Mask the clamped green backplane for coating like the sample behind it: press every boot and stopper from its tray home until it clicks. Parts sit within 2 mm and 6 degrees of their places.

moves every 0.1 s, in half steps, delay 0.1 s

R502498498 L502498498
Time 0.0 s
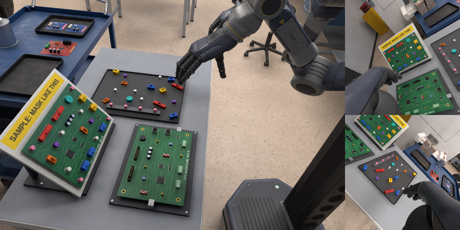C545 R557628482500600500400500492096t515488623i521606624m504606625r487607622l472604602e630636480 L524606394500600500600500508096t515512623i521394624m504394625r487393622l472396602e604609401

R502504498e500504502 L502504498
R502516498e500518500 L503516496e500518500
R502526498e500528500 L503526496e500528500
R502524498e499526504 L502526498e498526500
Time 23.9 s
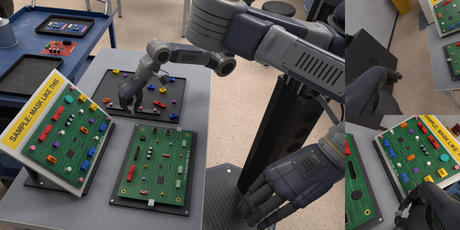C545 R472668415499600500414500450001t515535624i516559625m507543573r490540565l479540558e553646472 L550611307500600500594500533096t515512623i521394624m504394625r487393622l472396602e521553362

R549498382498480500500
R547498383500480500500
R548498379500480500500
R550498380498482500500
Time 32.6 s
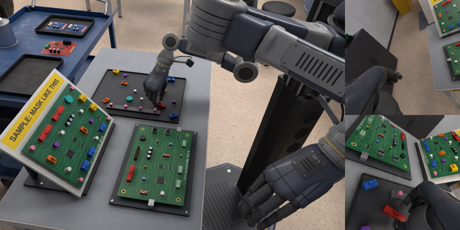C545 R492681449500600500447500416012t515528624i515566626m507543574r490540566l479540559e576644460 L550611307500600500594500533096t515512623i521394624m504394625r487393622l472396602e521553362

R502508500
hold
hold
Rt500505500i500494500
hold
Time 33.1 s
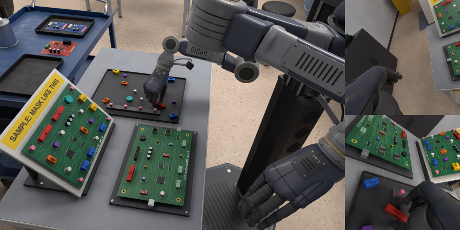C545 R492683449500600500446500416012t515528624i515566626m507543574r490540566l479540559e577644460 L550611307500600500594500533096t515512623i521394624m504394625r487393622l472396602e521553362

Rt500505500i501493500
Rt500504500i501494500
Rt500504500
Rt500501500i500497499
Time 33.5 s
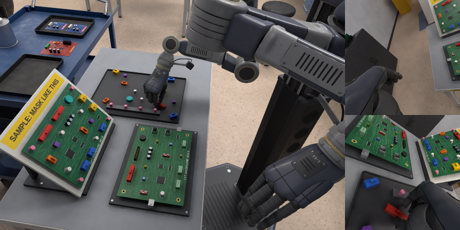C545 R492683449500600500446500416003t515533625i516559626m507543574r490540566l479540559e577644460 L550611307500600500594500533096t515512623i521394624m504394625r487393622l472396602e521553362

Ri500497499m500500499
Rr500500499l500500499
Rm500500498
hold
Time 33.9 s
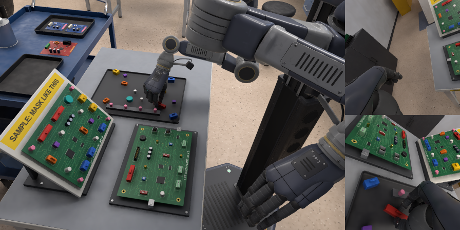C545 R492683449500600500446500416004t515532625i516558626m507544573r490540565l478540559e577644460 L550611307500600500594500533096t515512623i521394624m504394625r487393622l472396602e521553362

hold
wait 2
R502494502
R502486500
R501470496500504500500
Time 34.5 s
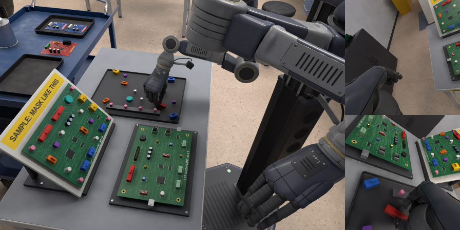C545 R492682449500600500446500416004t515532625i516558626m507544572r490540565l478540558e577644460 L550611307500600500594500533096t515512623i521394624m504394625r487393622l472396602e521553362

R497456485500512500500
R489452447502534500500e513496499
R481458406502554500500
R477470393500558500500
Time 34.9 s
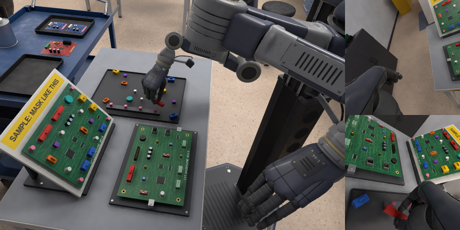C545 R490674441501600501432501427004t515532625i516558626m507544572r490540565l478540558e577644460 L550611307500600500594500533096t515512623i521394624m504394625r487393622l472396602e521553362

R479484396498554502500
R480490402498552502500
R481492406500548502500
R480494410500546502500
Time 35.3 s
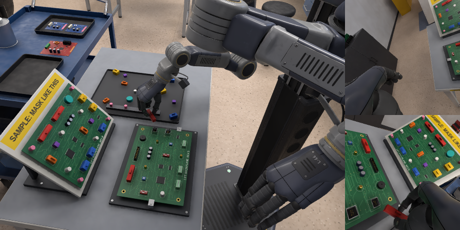C545 R485670419501600501409501459004t515532625i516558626m507544572r490540565l478540558e573645466 L550612307500600500594500533096t515512623i521394624m504394625r487393622l472396602e521553362

R480494408500550500500e334492521
R478492401498554500500e321472475
R477490395498552502500
R482500408498542502500
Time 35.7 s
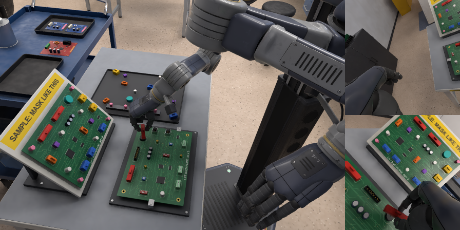C545 R479669395500600502400500500004t515532625i516558626m507544572r490540565l478540558e531641466 L549611307500600500594500533096t515512623i521394624m504394625r487393622l472396602e521553362

R489512426498528502500
R494522458498516500500
R499524485498508500500
R500516500
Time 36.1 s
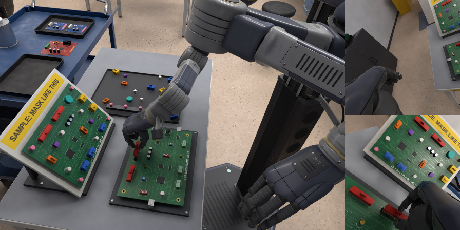C545 R477673384500600501401500514004t515532625i516558626m507544572r490540565l478540558e524637456 L550612307500600500594500533096t515512623i521394624m504394625r487393622l472396602e521553362

hold
R502500502
hold
hold
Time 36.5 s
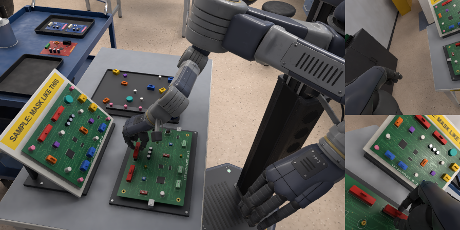C545 R476674384500600501401500515004t515532625i516558626m507544572r490540565l478540558e524637455 L550611307500600500594500533096t515512623i521394624m504394625r487393622l472396602e521553362

R502498502500504500500
R500500502500506500500
R500506502
R502510502
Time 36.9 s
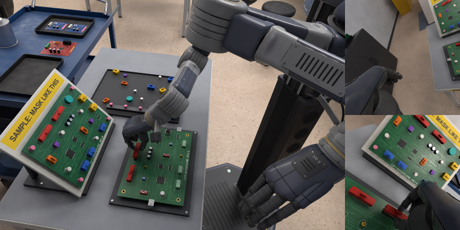C545 R476675384500600501402500517004t515532625i516558626m507544572r490540565l478540558e524636455 L550612307500600500594500533096t515512623i521394624m504394625r487393622l472396602e521553362

R502512502498500502500
R502510502
R502508502
R502506502
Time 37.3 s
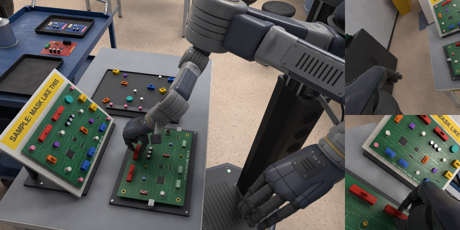C545 R476677385500600500402500518004t515532625i516558626m507544572r490540565l478540558e525637455 L550611307500600500594500533096t515512623i521394624m504394625r487393622l472396602e521553362

hold
hold
hold
R502500500t500501500i500499500
R502502500t500499500i500501500
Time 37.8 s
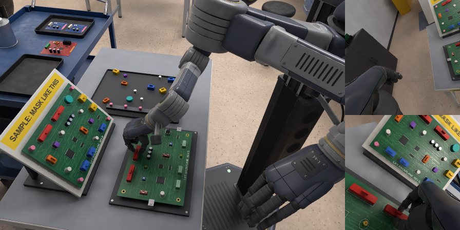C545 R476678385500600500402500517004t515532625i516558626m507544572r490540565l478540558e525637455 L550612307500600500594500533096t515512623i521394624m504394625r487393622l472396602e521553362

Rt500498500i500502500
R502498502t500497500i500503500
R502484502t500496500i499504500
R502468502t500490500i499512500m500500501r500500501
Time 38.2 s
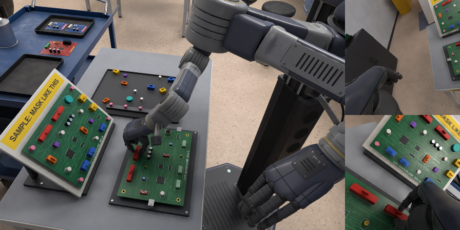C545 R476678385500600500402500517008t515529625i516560626m507544572r490540565l478540558e525637455 L550612307500600500594500533096t515512623i521394624m504394625r487393622l472396602e521553362

R504468501t500493499i499511499l500500501
R508478500t500496499m500500501
R519488496m499500501
R528496492
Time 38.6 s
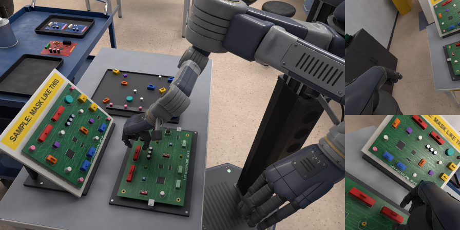C545 R477672384500600500402500517020t515522624i515571625m507544573r490540566l478540559e524637454 L550612307500600500594500533096t515512623i521394624m504394625r487393622l472396602e521553362

R528500492
R524500495i500499500
R513506497e496498499
R506516499
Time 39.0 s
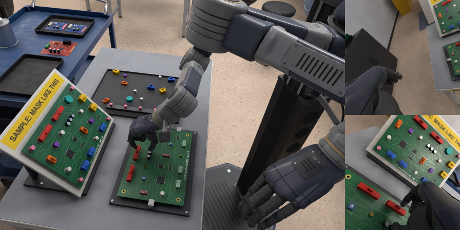C545 R483672382500600500402500517020t515522624i515571625m506544574r490540566l478540559e525637454 L550612307500600500594500533096t515512623i521394624m504394625r487393622l472396602e521553362

R502522502
R504526503
R505528503i500502501
R508522502
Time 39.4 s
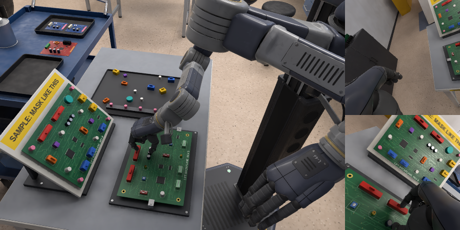C545 R482674382497600499402497518019t515522624i515569624m506543574r490540566l478540559e525637454 L550611307500600500594500533096t515512623i521394624m504394625r487393622l472396602e521553362

R505506503
R503488505i500503502
R503474517i500502501
R504466538i500500501
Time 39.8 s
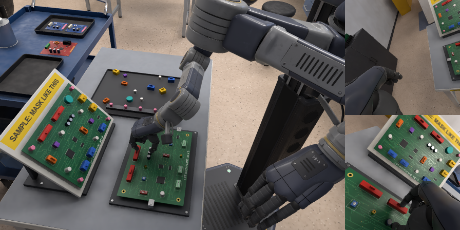C545 R483673382499600500402499517021t515522624i515572626m506543574r490540566l478540559e525637454 L550612307500600500594500533096t515512623i521394624m504394625r487393622l472396602e521553362

R510478580i500498499
R512494617
R511502633
R511506633500498500500
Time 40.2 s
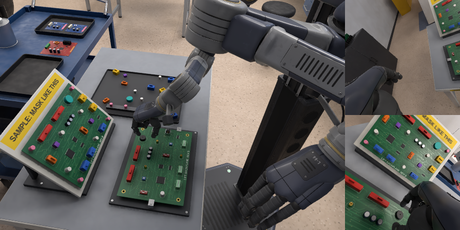C545 R484669398500600500402500517021t515522624i515571625m506543574r490540566l478540559e535642465 L550612307500600500594500533096t515512623i521394624m504394625r487393622l472396602e521553362

R512506631
R510504629
R512506631
R511508633502498500500
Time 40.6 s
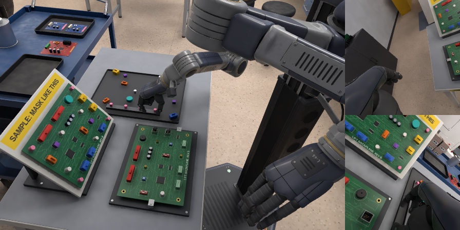C545 R487670430500600499401500516020t515522624i515571625m506543574r490540566l478540559e578644467 L550611307500600500594500533096t515512623i521394624m504394625r487393622l472396602e521553362

R511506633
R511506633
R511506633
R511506633502498500500
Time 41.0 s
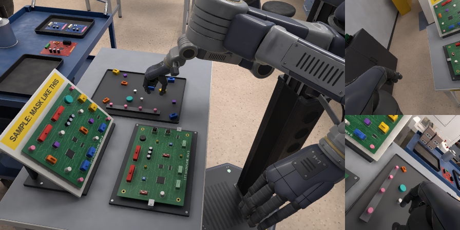C545 R489671459500600499401500516020t515522624i515571625m506543574r490540566l478540559e591639460 L550611307500600500594500533096t515512623i521394624m504394625r487393622l472396602e521553362

R511506633
R510506629e466512479
R509514606
R508522579
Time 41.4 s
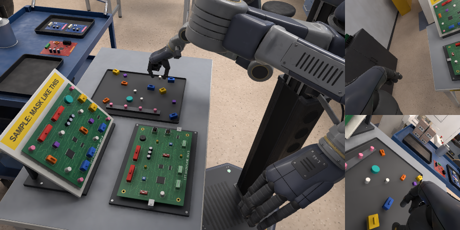C545 R491672484500600499401500515020t515522624i515571625m506543574r490540566l478540559e587640456 L550611307500600500594500533096t515512623i521394624m504394625r487393622l472396602e521553362

R507526546
R504526521
R503518507
hold
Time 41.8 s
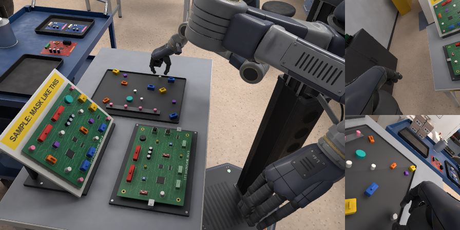C545 R492678495500600499401500515020t515522624i515571625m506543574r490540566l478540559e583642456 L550611307500600500594500533096t515512623i521394624m504394625r487393622l472396602e521553362

hold
hold
hold
Re508500512
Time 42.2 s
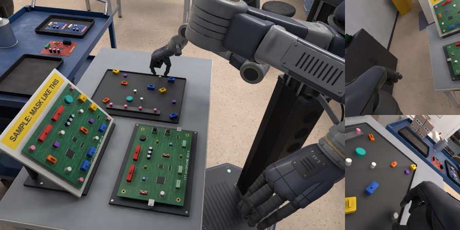C545 R492679495500600500401500515020t515522624i515571625m506543574r490540566l478540559e583642455 L550611307500600500594500533096t515512623i521394624m504394625r487393622l472396602e521553362

Re512498521
R502498500500498502500e512498521
Re510498519
R502502500500500500500t501503500i500497500e508498518
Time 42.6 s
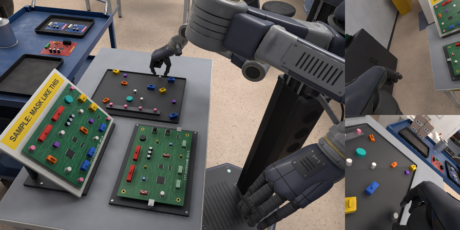C545 R492679495500600500401500514020t515522624i515571625m506543574r490540566l478540559e585641459 L550611307500600500594500533096t515512623i521394624m504394625r487393622l472396602e521553362

R500512500t500511500i500489500e507498514
R500524498
R500522498t500510500i501489500
R502514500t500502500i500495500
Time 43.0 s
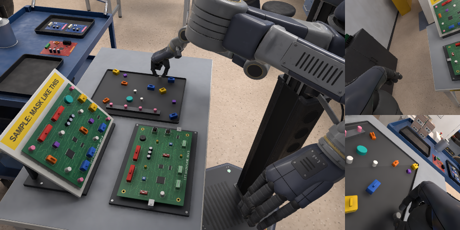C545 R492683495500600500401500514004t515532624i516560625m506543574r490540566l478540559e587641461 L550611307500600500594500533096t515512623i521394624m504394625r487393622l472396602e521553362

R502506502t500502500i500497500
Rt500499500
R502500500m500500499r500500499l501500499
Rt500501500i500498500
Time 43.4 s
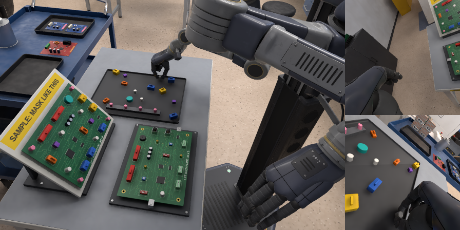C545 R492683495500600500401500514004t515532624i516558626m506544574r490540566l478540559e587641461 L550611307500600500594500533096t515512623i521394624m504394625r487393622l472396602e521553362

hold
Rm500500499
Rt500502500i500497499
hold
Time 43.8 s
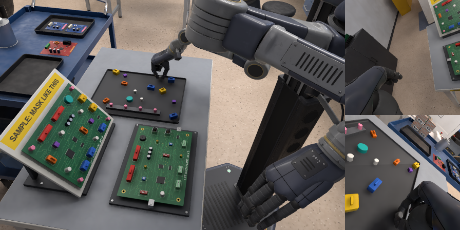C545 R492683495500600500401500514003t515533625i516557626m506544573r490540565l479540558e587641461 L550611307500600500594500533096t515512623i521394624m504394625r487393622l472396602e521553362

hold
hold
R502494500
R502486500
R503470496500498500500t500503499i500499499
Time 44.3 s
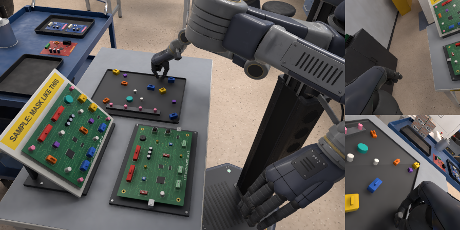C545 R492683495500600500401500514003t515532625i516556626m506544572r490540565l479540558e587641461 L550611307500600500594500533096t515512623i521394624m504394625r487393622l472396602e521553362

R505456487500494500500
R511454449500484500500
R519460410500472500500
R525474389500468500500
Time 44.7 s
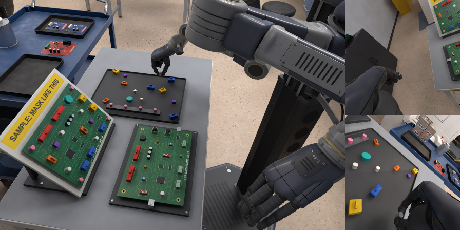C545 R493675490500600500400500508002t515533624i516557625m506544572r490540565l479540558e589640462 L550611307500600500594500533096t515512623i521394624m504394625r487393622l472396602e521553362

R527488381500468500500
R525494379500468500500
R523494378498468500500
R525494379498468500500
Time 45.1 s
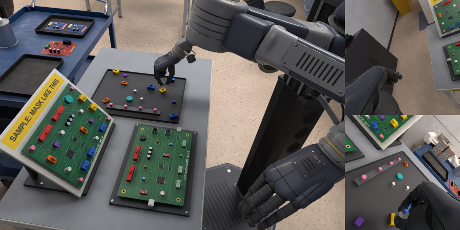C545 R498671464500600501401500484002t515533624i516557625m506544572r490540565l479540558e599635466 L550611307500600500594500533096t515512623i521394624m504394625r487393622l472396602e521553362

R525494381498468502500
R525496381498468500500
R525496379500468500500
R525494379500468500500
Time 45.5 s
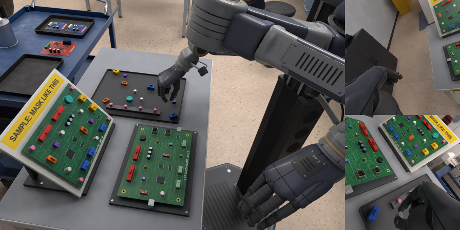C545 R503670434500600500409500458002t515533624i516557625m506544572r490540565l479540558e596637474 L550611307500600500594500533096t515512623i521394624m504394625r487393622l472396602e521553362

R525494381498468500500
R525494381498468500500
R525494379498468500500
R525492379498468500500
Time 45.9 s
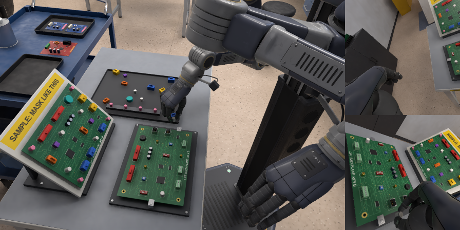C545 R508669407500600500422500437002t515533624i516557625m506544572r490540565l479540558e578644475 L550611307500600500594500533096t515512623i521394624m504394625r487393622l472396602e521553362

R524496384498468500500
R520506404498476500500
R517518430498486500500
R510526461498492500500
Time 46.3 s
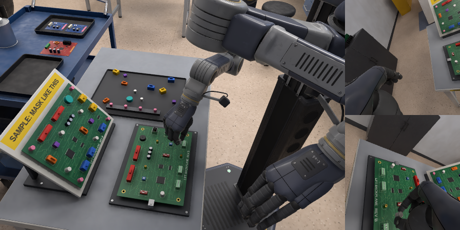C545 R512669386500600500435500424002t515533624i516557625m506544572r490540565l479540558e561646471 L550612307500600500594500533096t515512623i521394624m504394625r487393622l472396602e521553362

R505526485498496500500
R502516498
R502504502
hold
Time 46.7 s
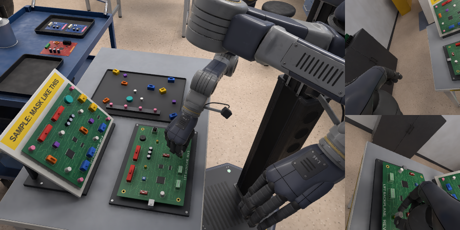C545 R513674381500600500438500421002t515533624i516557625m506544572r490540565l479540558e558646470 L550611307500600500594500533096t515512623i521394624m504394625r487393622l472396602e521553362

hold
hold
R502500502
R504502503
R504506503
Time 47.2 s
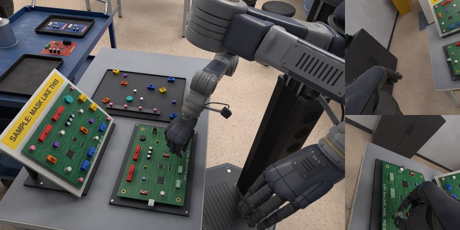C545 R513674381500600500438500421002t515533624i516557625m506544572r490540565l479540558e558646471 L550612307500600500594500533096t515512623i521394624m504394625r487393622l472396602e521553362

R502510502
R500512502
R502510502
R502508502
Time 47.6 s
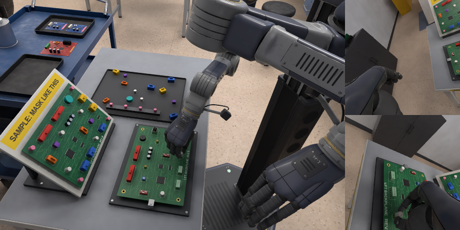C545 R513677381500600500438500421002t515533624i516557625m506544572r490540565l479540558e559646471 L550612307500600500594500533096t515512623i521394624m504394625r487393622l472396602e521553362

R502506502
hold
R502500500
hold
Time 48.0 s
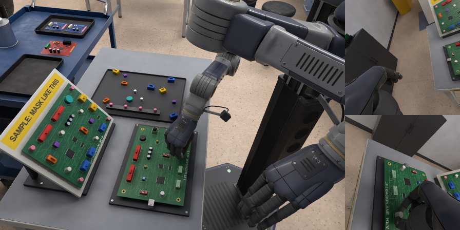C545 R513678381500600500438500421002t515533624i516557625m506544572r490540565l479540558e560646471 L550611307500600500594500533096t515512623i521394624m504394625r487393622l472396602e521553362

hold
R502502502t500501500i500499500
R502504502
Rt500499500i500501500
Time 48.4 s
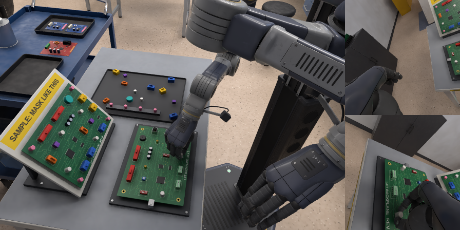C545 R514678381500600500438500421003t515533625i516557625m506544572r490540565l479540558e560646471 L550611307500600500594500533096t515512623i521394624m504394625r487393622l472396602e521553362

R502498502t500498500i500502500
R502486502t500497500i499504500
R502476500t500495500i499505500
R504476503t500491500i499511500m500500501r500500501l500500501
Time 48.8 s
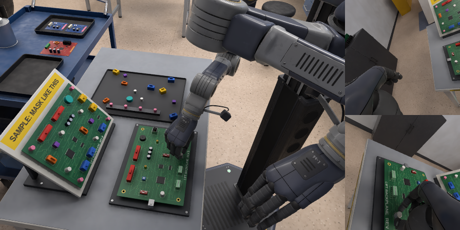C545 R514676381500600500438500421007t515530625i516560625m506544572r490540565l479540558e559646471 L550612307500600500594500533096t515512623i521394624m504394625r487393622l472396602e521553362

R505484507
R511492517i500508500m500500501
R515496526m500500501
R515498526
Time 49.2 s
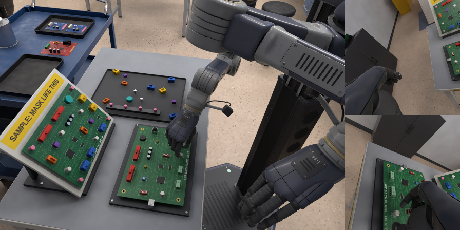C545 R515674383500600500438500421019t514523624i515570625m506544574r491540566l479540559e561646471 L550612307500600500594500533096t515512623i521394624m504394625r487393622l472396602e521553362

R512500519
R508508512
R503516505
R502522502
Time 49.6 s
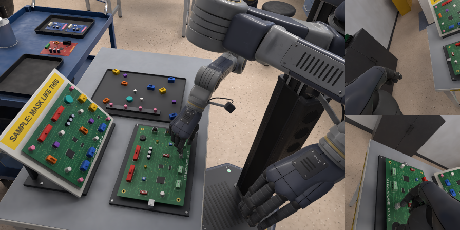C545 R517675386500600500438500421020t514522624i515571625m506544574r491540566l479540559e567646474 L550611307500600500594500533096t515512623i521394624m504394625r487393622l472396602e521553362

R504524503
R505524505i499502501
R505520505
R505504505i499504502
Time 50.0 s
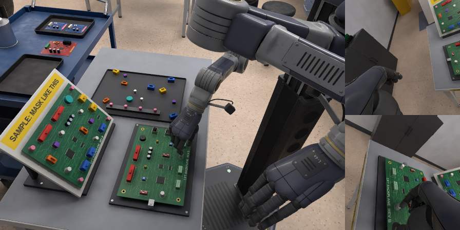C545 R517675386498600497438497421019t514522624i515569624m506544574r491540566l479540559e569645474 L550611307500600500594500533096t515512623i521394624m504394625r487393622l472396602e521553362

R503488507
R496472511
R487462524
R465472560i500499499
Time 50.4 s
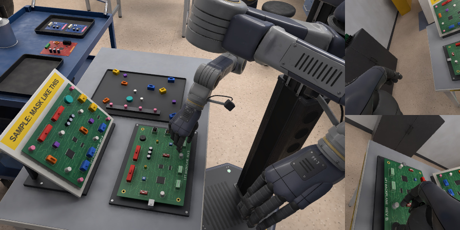C545 R516672388500600499438499421021t514522624i515573626m506544574r491540566l479540559e567646474 L549612307500600500594500533096t515512623i521394624m504394625r487393622l472396602e521553362

R446488595i500498499
R436498609
R432504611
R432508611
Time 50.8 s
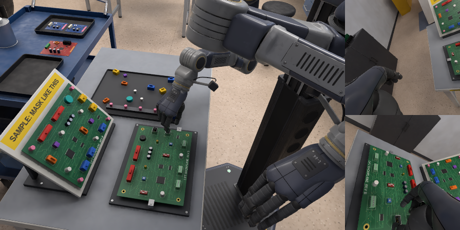C545 R502669410500600499438499421020t514522624i515571625m506544574r491540566l479540559e577644473 L550611307500600500594500533096t515512623i521394624m504394625r487393622l472396602e521553362

R432510611
R432508611502500500500
R434506611
R434508611
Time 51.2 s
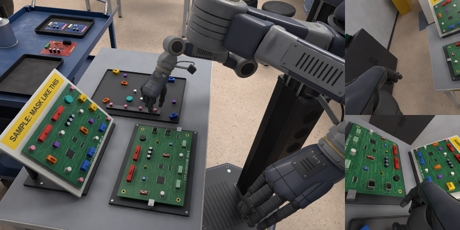C545 R489671432500600499438500421020t514522624i515571625m506544574r491540566l479540559e575645469 L550611307500600500594500533096t515512623i521394624m504394625r487393622l472396602e521553362

R435510607
R447516589
R461522568
R477526540
